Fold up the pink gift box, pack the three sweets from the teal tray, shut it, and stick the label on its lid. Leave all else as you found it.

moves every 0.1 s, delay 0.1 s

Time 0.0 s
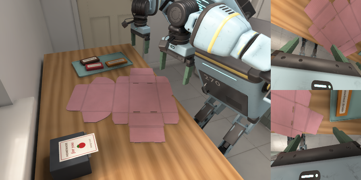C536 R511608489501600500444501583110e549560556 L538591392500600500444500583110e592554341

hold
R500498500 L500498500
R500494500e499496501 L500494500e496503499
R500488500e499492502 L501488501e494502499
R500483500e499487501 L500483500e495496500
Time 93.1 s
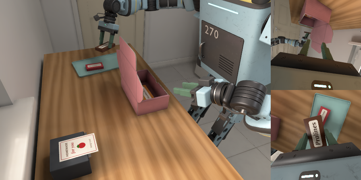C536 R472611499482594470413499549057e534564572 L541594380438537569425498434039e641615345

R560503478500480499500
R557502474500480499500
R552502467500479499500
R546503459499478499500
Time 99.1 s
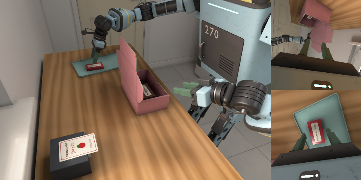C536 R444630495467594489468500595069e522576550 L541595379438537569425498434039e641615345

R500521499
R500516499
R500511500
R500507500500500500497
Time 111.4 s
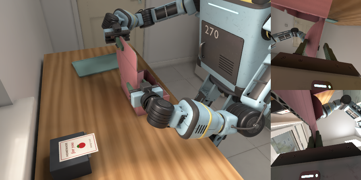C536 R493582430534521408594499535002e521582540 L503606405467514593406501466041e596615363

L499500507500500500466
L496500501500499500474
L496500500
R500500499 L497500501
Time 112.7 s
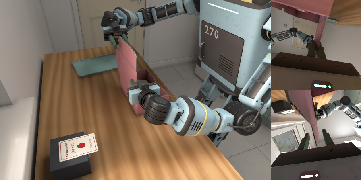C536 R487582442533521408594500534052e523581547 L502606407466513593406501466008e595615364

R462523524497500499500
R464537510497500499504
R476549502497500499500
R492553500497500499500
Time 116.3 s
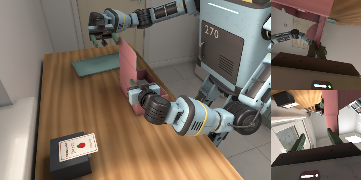C536 R478576427535514407594499535075e517580529 L502606407466513593406501466008e595615364

R525507510505501488500
R524514510505500485500 L499500500500499499500
R522521508505499483500e508507517
R520527507506499484493
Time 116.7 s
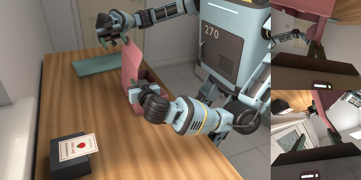C536 R488580430537513408592478533075e520583538 L503606407468514594405499468008e595615364

R523529508506500485500
R525527509505500488476
R515527506503499493500
R501524501502499498495
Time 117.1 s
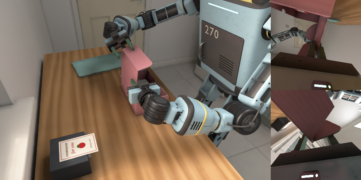C536 R497591434539512409585456530051e524587543 L503606407468514594405500468008e595615364

R497517499
R497511500
hold
hold
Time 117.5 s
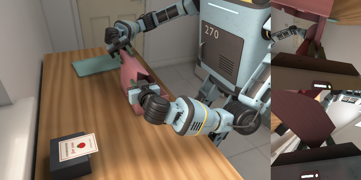C536 R496595433540512409584455531048e525589541 L502606407467513593406501467008e595615364

hold
R507505505499499505500 L505501502496499510500
R516508509497499510500 L511502504492499520500
R519510510495500515500 L514504505491499523500
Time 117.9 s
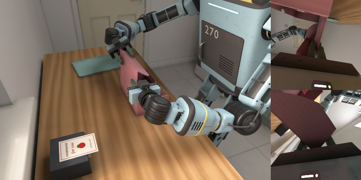C536 R498596434540512409586460532048e527590544 L504606407465513593406490466008e598617364

R519512509494500519500 L514506505491499523500
R518514509494500520500 L513508504491499524500
R517516508494500519500 L512509504492500525500
R516518507494500519500 L511510504492500524500
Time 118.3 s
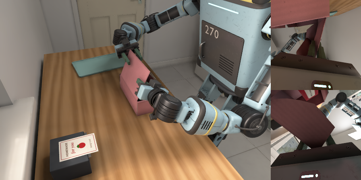C536 R507601438536513408593488534049e533594551 L510609410460513591417453470008e607622367

R515519507494500520500 L510512503492500523500
R513521506494500520500e515509510 L509513503492500523500
R512522506494499519500e515509508 L508514502492499524500
R510523505494499519500 L507514502492499523500
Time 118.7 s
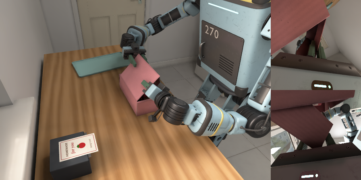C536 R513608440532513406592519534049e540599556 L515613412456510589440423479008e614626370

R508522504495500518500 L506514501493500521500
R504515502497500511500 L503509501496500513500
R501507501
hold
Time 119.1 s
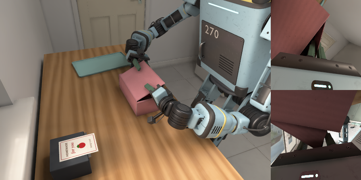C536 R516614441529512405586540532049e545603556 L517618412454507589461409487008e617627373

hold
L500501500501500500510
hold
hold
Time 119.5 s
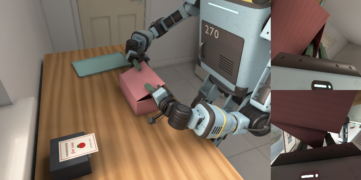C536 R517615441530512405586540532049e545603556 L517618412454506589461409487018e618627373

L499499500
L503499493
L509498480
L515498470
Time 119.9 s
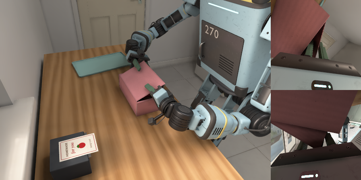C536 R516615441530512405586540532049e545603556 L519618408454506589461409486018e619627371

L518498465
R502505502501500499515 L522496463499496501504
R507509505502498498500 L527492462496489504500e539501493
R510512507503498495518 L517493462493484506500
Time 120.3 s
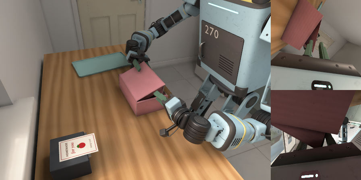C536 R518616442531512406586538533065e545603557 L529615392447507584465408486022e631626365

R508511505504499490500 L496499460492481507500
R505510503506500486503 L476504460492481507504
R503508502506500486500 L464506463493483506500
R502507502505500488500 L460506466494485505500
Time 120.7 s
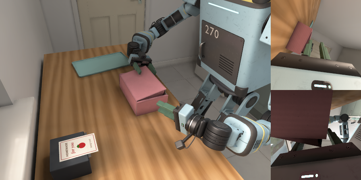C536 R521620443534513407591520536073e546602558 L521616375425510566478403490026e633626365

R502507502505500489500 L458507468495486505500
R501507502504500490500 L458507469495486505500
R500506501503500493500 L458507469494486504500
R500504500502500496500 L457508469494487504503
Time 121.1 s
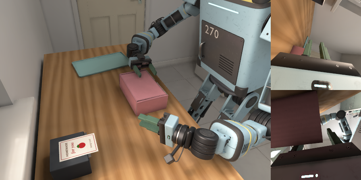C536 R521622444536513408593505537073e545602557 L503619360413509548487401494026e620625366

L457510471495488504500
L456511472496488504500
L455511474495488504500
R500503500501500500503 L465509481496491503500
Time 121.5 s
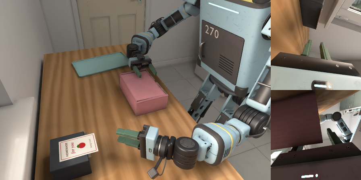C536 R521622444536513408593504537073e545602557 L484623347405505531494400500029e604621367

R500503500501500500503 L483504492
hold
hold
hold
